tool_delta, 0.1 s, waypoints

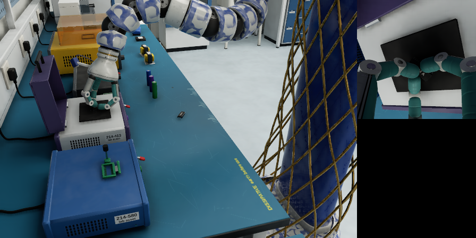R -253 442 835, -28 90 -34, 51 43 74, 8, tips 0 -5 130, 15 6 132, -15 5 132. Camera 1328, 0 50 87, 100 1 0

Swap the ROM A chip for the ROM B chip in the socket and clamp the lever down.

R499501504500500499492t500500500i494499497m506499497
